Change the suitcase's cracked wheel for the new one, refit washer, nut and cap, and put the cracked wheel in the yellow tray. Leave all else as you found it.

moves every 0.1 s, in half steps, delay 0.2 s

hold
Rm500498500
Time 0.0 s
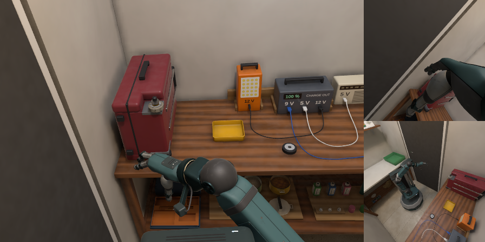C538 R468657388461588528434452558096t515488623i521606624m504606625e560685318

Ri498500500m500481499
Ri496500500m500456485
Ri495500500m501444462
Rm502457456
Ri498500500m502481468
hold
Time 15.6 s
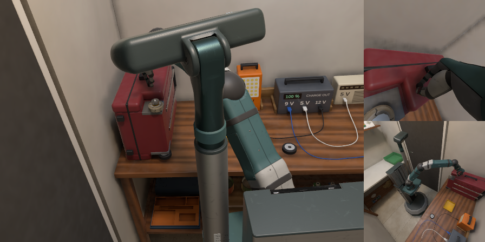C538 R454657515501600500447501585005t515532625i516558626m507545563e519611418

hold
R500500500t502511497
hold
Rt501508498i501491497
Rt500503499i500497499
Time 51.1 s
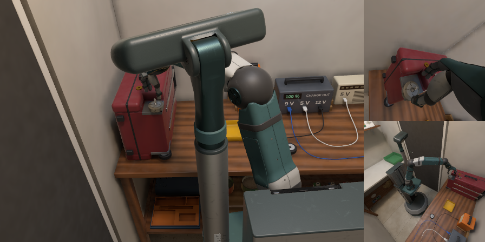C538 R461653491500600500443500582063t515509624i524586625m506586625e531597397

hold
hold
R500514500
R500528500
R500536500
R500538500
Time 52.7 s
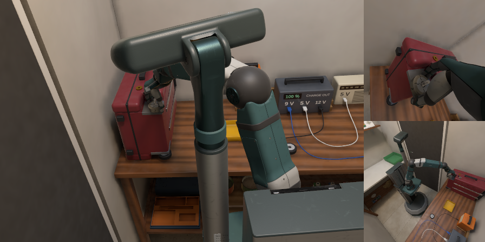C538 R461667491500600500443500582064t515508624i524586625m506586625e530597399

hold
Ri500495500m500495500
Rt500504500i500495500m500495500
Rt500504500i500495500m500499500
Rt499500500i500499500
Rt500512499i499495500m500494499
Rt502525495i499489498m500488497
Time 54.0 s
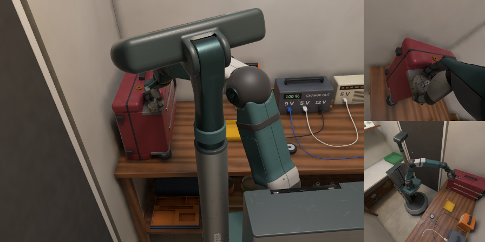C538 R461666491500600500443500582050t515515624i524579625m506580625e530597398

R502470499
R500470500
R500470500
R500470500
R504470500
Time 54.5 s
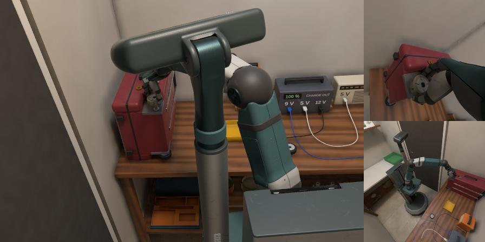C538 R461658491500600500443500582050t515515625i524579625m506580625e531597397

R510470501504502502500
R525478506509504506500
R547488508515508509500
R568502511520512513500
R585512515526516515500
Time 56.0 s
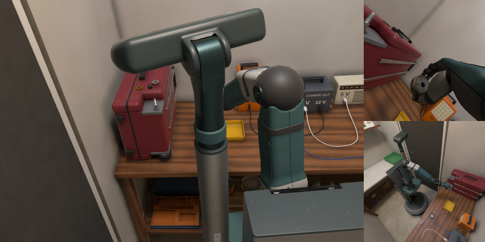C538 R507676507486585550477448582050t515515625i524579625m506580625e544593388

R554584544472512494500
R553586543470512493500
R551584541468510494500
R549582540469510496500
R543574535472508496500
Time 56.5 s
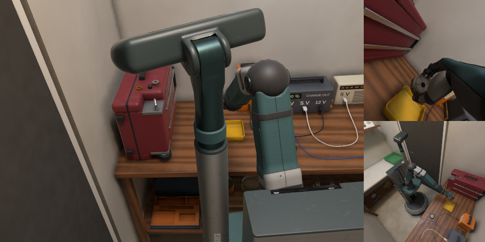C538 R521700518495596529485471594050t515515625i524579625m506580625e542599408

R535566530472506496500
R525552522475504497500
R517538513482504497500
R510522505490502499500
R504512502
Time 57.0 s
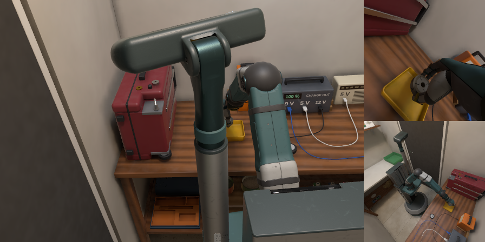C538 R530718525500600503490497599050t515515625i524579625m506580625e543610425

R501504502
hold
hold
hold
R500516496499498498500
R499530494499496498500
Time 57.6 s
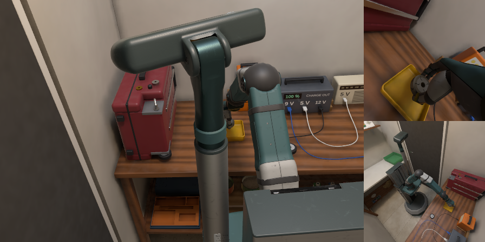C538 R531720525500600500491500600050t515515625i524579625m506580625e543612428

R500536496
R501534497
R499532498500498500500
R500530500
R500522500500500500500
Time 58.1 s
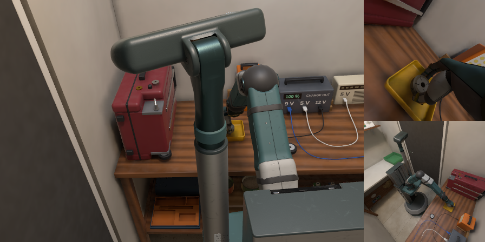C538 R531728524501600500489500599050t515515625i524579625m506580625e543615431

R502514499
R500506500
R500502500
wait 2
Rt500517497i499491499m500491498
Rt500499500i500499500m500499500
Rt500498500i500502500m500502500
Rt500497500i500504500m500504500
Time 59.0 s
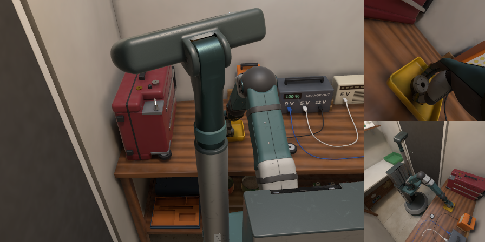C538 R531732524501600500489500599051t515514624i524579625m506580625e543617433

Rt500493500i500508500m500508500
Ri500508500m500507500
Rt500497500i500503500m500502500
hold
R500494500i500498500
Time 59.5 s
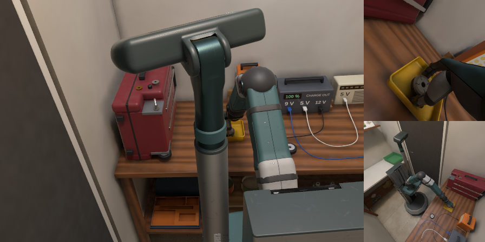C538 R531732524501600500489500599066t515506625i524587625m506587625e543617434

R500482500t500501500
R500472500t500501500
R500470500
R502470499
R506468494503500501500
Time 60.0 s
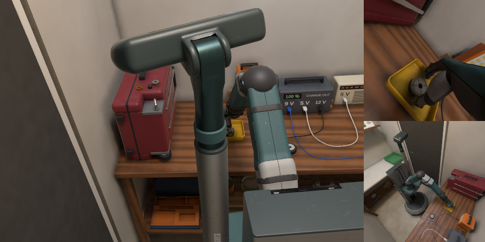C538 R531728524501600500489500599064t515507624i524586625m506586625e543616432

R515466483510502501500
R530464472520506502500
R546466457525510503500
R561466443527512502500
R570468435529514501500
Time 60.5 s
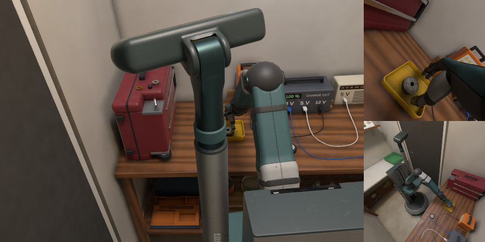C538 R535719520501599510492490599064t515507624i524586625m506586625e544609425

R576468429531516500500
R578470428526518500500
R579470430519518500500
R576472436504518500500
R569474445487518501500
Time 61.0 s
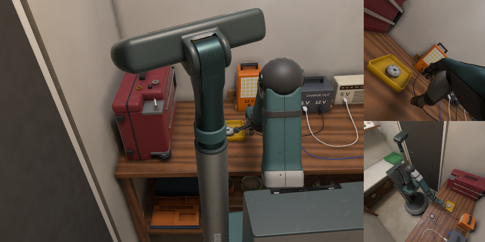C538 R554710503503593536507464593064t515507624i524586625m506586625e550599408

R560476456479516504500
R546480469480512503500
R532488480487508501500
R520494490
R511498495
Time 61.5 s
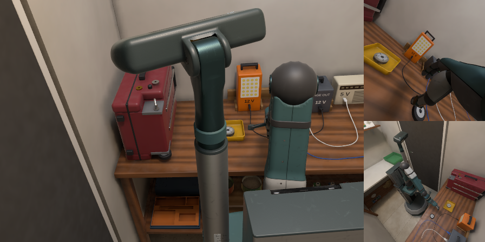C538 R569704490505597526520474595064t515507625i524586625m506586625e552594393

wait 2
R500500500
hold
R507506500503502501500
R519516500506504499500
R532526502506508499500
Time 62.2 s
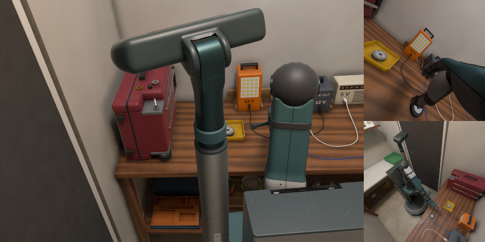C538 R571703489506597524521475595064t515507625i524586625m506586625e552594391

R543534501502510499500
R554542504492512503500
R560546505483512506500
R558548506475512509500
R550544504470510509500
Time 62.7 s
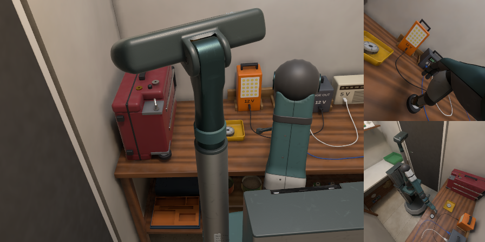C538 R580711490507597524528475593064t515507625i524586625m506586625e556596400

R537536503475506509500
R523528502483504506500
R513518501490502504500
R507510500
hold
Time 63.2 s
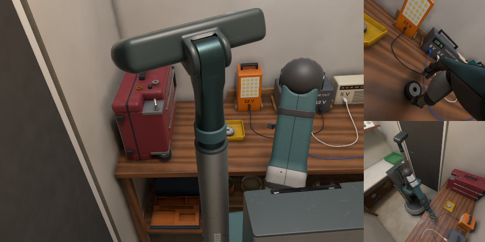C538 R590722490501600502536498593064t515507625i524586625m506586625e563601410

R502500499500500500500
R500500500
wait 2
R500514500t500496500i500504500m500504500
R500526500
R500528500t500497500
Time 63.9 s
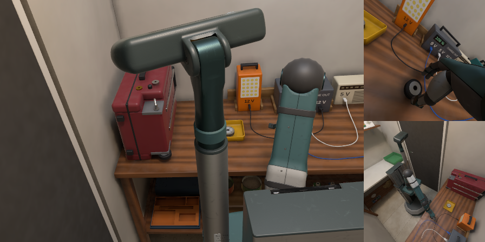C538 R591723490500600500537500593064t515507625i524586625m506586625e564602411

R499524498
R500520500
R500518500
R500514500
R500512500
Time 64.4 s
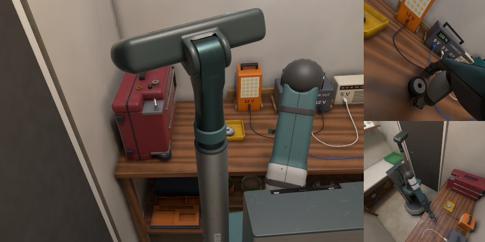C538 R591730490500600500537500593071t515504625i524590625m506590625e565605415

R500508500
R500504500
hold
hold
Rt500505500i500495500m500495500
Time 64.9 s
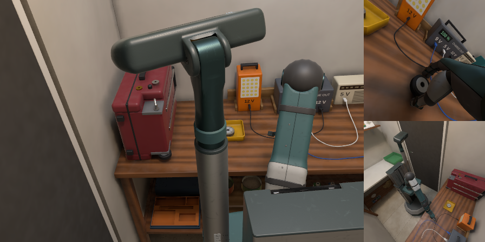C538 R591733490500600500537500593071t515504625i524590625m506590625e566606417

hold
Ri500495500m500495500
Rt500504500i500495500m500495500
Rt500504500i500495500m500495500
Rt500504500i500495500m500495500
Rt500504500i500499500m500495500
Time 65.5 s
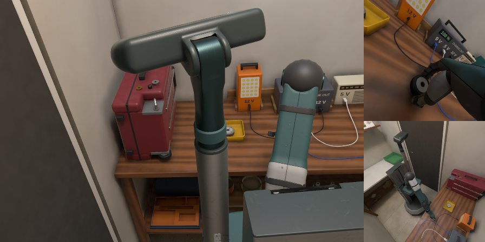C538 R591733490500600500537500593060t515509625i524584625m506584625e566606417

Rt500499500i500501500m500495500
Rt500505500i500497500m500498500
Rt501518498i499490499m500492498
Rt502531494i499485498m500487496
Rt502533492i499484497m500485495
R500498500t502534491i498482497m500483495
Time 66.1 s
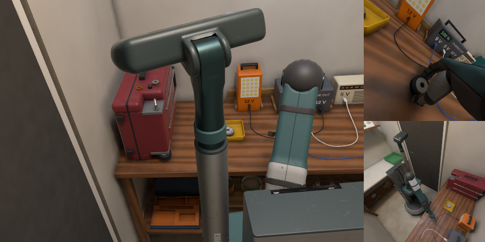C538 R591733490500600500537500593051t515513625i524579625m506579625e566606417

R498486501
R496474500502500499500i498482497
R484462501510496496500
R470456505517494494500
R453448508524490492500
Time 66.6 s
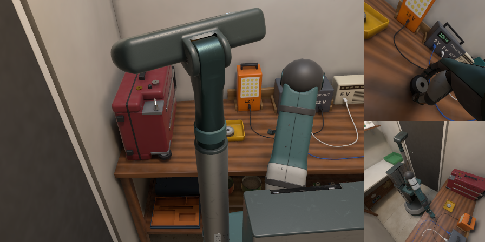C538 R590729490501600502536498593050t515514624i524579625m506578625e565605415

R438444510527486490500
R426440513530482491500
R418440516529480494500
R413440516529480494500
R412440517530480495500
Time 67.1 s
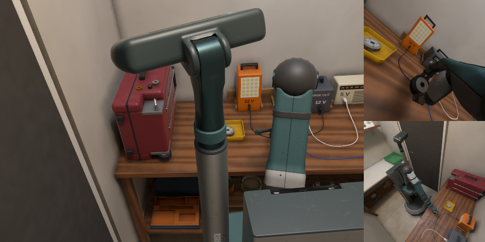C538 R575714494507596526523473593050t515514624i524579625m506578625e557599406

R412440517531480497500
R412440517529480498500
R412440517531480500500
R412440517531480500500
R412440517526480500500t504533492
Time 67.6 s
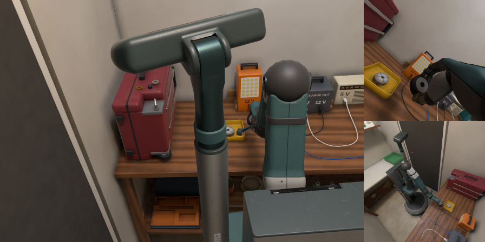C538 R553697499504585552505447585050t515514624i524579625m506578625e550595397

R412440517521480503500
R412440517511482503500
R411440516500480500500
R408438515487480499500
R408436515477482498500
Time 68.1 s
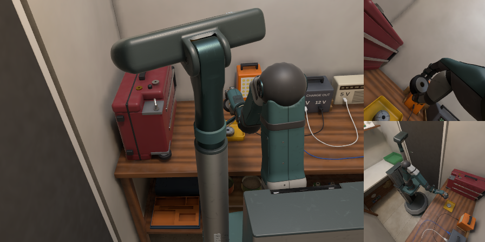C538 R530680504493575566491433574050t516514624i524579625m506578625e546594392

R408436511472482496500
R405438507471482495500
R402442502470480493500
R402444498470480490500
R401448489470480490500
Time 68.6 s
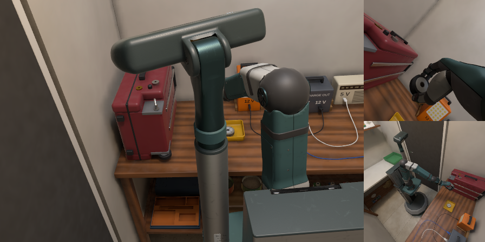C538 R505664507487588546476452584050t516514624i524579625m506578625e545592384

R400456480472480489500
R403462473472480489500
R407468468472482489500
R418478471474484488500
R430488475475486487500
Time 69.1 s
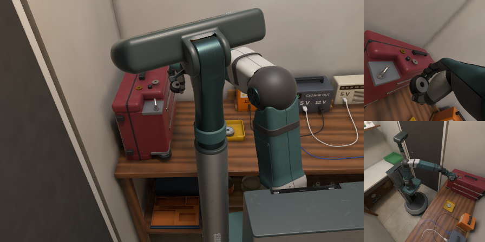C538 R480653501491598519456479587050t516514624i524579625m506578625e540593389

R449500482479490489500t501534492
R468508490487494494500
R482508494493498497500
R491504496
hold
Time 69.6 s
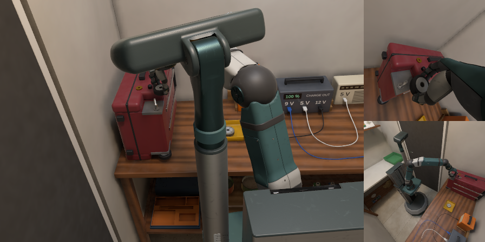C538 R467652496500600501447499585050t515514624i524579625m506578625e533596397

hold
hold
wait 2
R490502492500498500500
R479506485498496501500
R473512484498496501500
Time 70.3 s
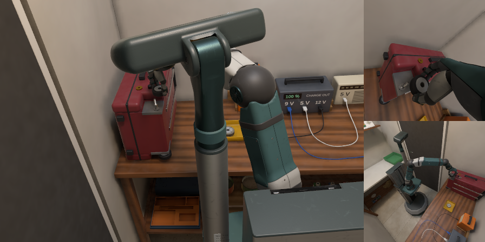C538 R466652495500600500447500585050t515514624i524579625m506578625e532597398

R476516484498496501500
R484518489t504534492
R494518494
R499520498
R500518500
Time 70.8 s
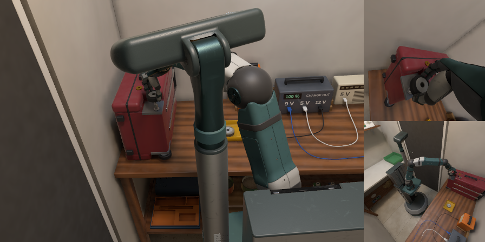C538 R461656492499600499444500583050t515514624i524579625m506578625e531597398

R500518500
R500518500
R500518500
R502518499
R502518499
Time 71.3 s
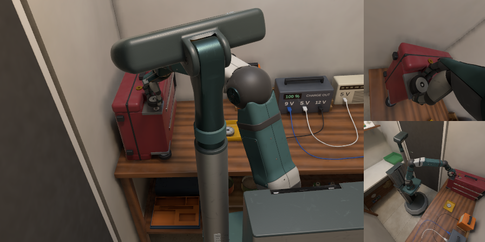C538 R461661492499600499444500583050t516514624i524579625m506578625e530597398

R500518500
R500518500
R500516500
R500510500
hold
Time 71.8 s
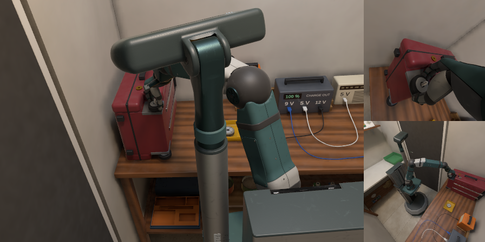C538 R461666492499600499444500583050t516514624i524579625m506578625e530597399

hold
Rt501518497i499491499m500492498
Rt500499500i500499500m500499500
Rt500498500i500502500m500502500
Rt500496500i500504500m500504500
Rt500492500i500509500m500509500
Rt500493500m500508500
Rt500497500i500503500m500504500
Rt500501500
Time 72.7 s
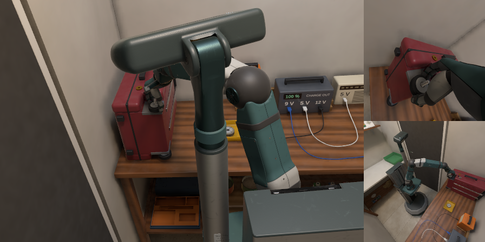C538 R461667492499600499444500583060t516509624i524583625m506583625e530598399

R500492500
R500482500502498499500t500502500
R500466500
R500452500
R502450499
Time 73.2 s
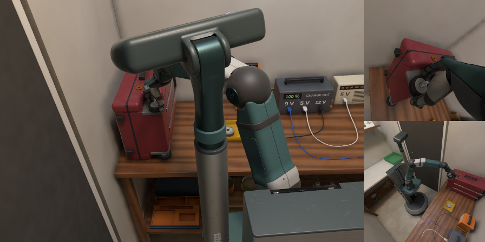C538 R461665492499600500444500583066t516506624i524587625m506587625e530597398

R502452499501498497500
R500464500
hold
R500498500500500500500
hold
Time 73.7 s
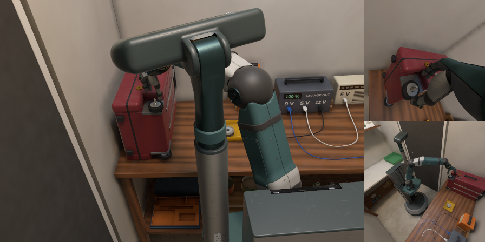C538 R461653492500600500443500582065t516507624i524587625m506587625e531597397

hold
Ri499501500m500499500
Rt499496501i497506501m499489498
Rt500489500i495513500m499466480
Rt500484499i494516499m499460461
Rt500485498i494512498m500470458
Rm500490471
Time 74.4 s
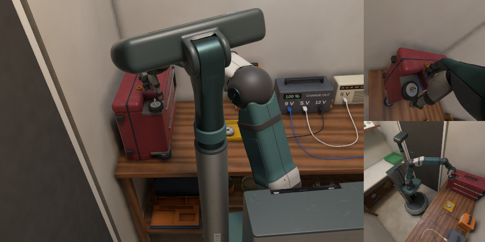C538 R461653492500600500443500582065t515500625i521596626m506563615e531597397

Rm501497489
Rm501499494
Rm501499496
R498498504t500511501i499487501m500500496
R493498511
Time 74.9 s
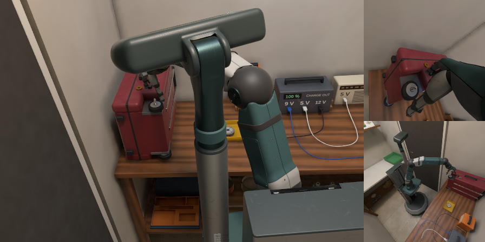C538 R461653492500600500443500582071t515488623i516604624m506543577e531597397

R488498519t500513501i500488499
R483502525t500510497i500491490
R479502530t500512490i501488482
R475504535t501513483i501490484
R473506540t500509485i501491491
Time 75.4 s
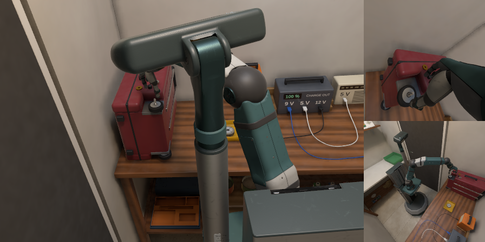C538 R458653496500600500443500582045t515504623i515585620m506543574e528599401

R469506545t500510491i500497498
R468508546t500504497i500496500
R469508545t500504499
R473506540t500501499i500497499
R476506534t500507498i501492497m500500498
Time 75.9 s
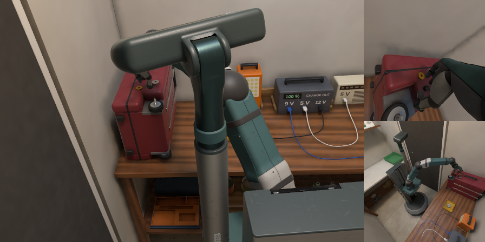C538 R450654508501600500443501582025t516519607i516574608m506543574e520607412

R480508529t500501499i500498499m501500500
R485510521t501500500i500502501m500500501
R491510515m500500501
R494508509
R498508504
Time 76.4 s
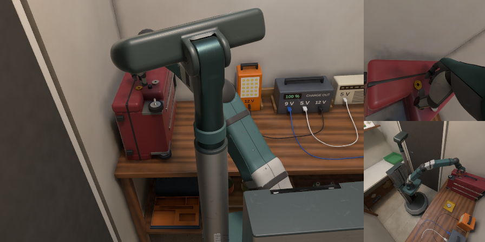C538 R444657515501600500443501582021t516521606i517571607m506543574e514616421

R498504501
R500500500
hold
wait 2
R500514500496500498500
R500528500492500495500
